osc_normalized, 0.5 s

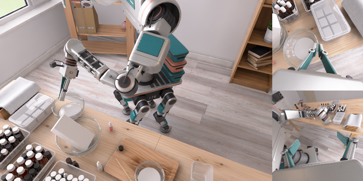R 409 -107 384, 8 85 -52, 98 -15 -9, 144. L 620 303 79, 46 38 -80, 24 -92 -30, 8. Camera 512 1156 862, -24 -68 -69, -94 35 -1

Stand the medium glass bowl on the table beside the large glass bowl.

[0.000, 0.000, 0.000, 0.000, 0.000, 0.000, -1.00, 0.003, 0.003, -0.008, 0.011, -0.002, 0.000, 0.99]
